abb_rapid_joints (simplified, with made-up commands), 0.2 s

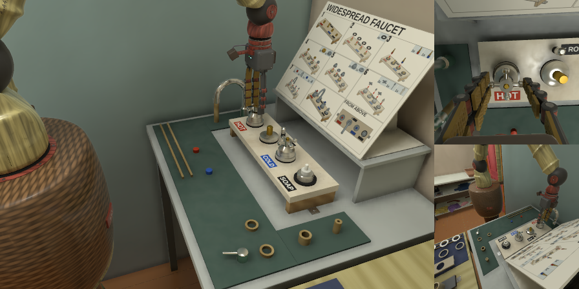R joints -30 32 30 72 0 46 16, 609 337 123, 1 0 -100, 24 -97 0, 54. Torso joints 254. Camera 398 -597 599, 8 83 -55, 100 -10 -1
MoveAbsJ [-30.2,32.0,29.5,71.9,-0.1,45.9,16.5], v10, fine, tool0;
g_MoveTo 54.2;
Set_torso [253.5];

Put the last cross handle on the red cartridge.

MoveAbsJ [-30.2,32.7,30.1,72.0,-0.1,44.9,16.4], v60, fine, tool0;
g_MoveTo 44.8;
